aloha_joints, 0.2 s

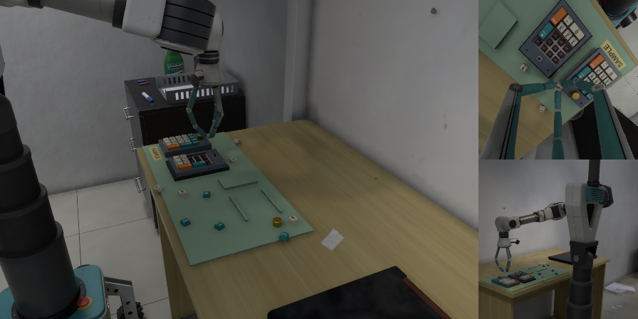R joints 74 16 -97 95 75 -84 -25, 521 40 65, -6 -4 -100, -27 96 -3, 13, tips 0 -11 199, 12 6 199, -12 6 199. Torso joints 401. Base. Camera 222 -960 528, 32 82 -47, 93 -37 -2
[1.296, 0.275, -1.690, 1.657, 1.317, -1.458, -0.429, 0.07, 0.000, -0.011, 0.199, 0.012, 0.006, 0.199, -0.012, 0.006, 0.199, 0.401, 0.000, 0.000, 0.000]

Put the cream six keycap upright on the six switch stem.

[1.334, 0.335, -1.745, 1.747, 1.374, -1.461, -0.897, 0.00, 0.000, -0.010, 0.199, 0.008, 0.004, 0.198, -0.007, 0.004, 0.198, 0.401, 0.000, 0.000, 0.000]
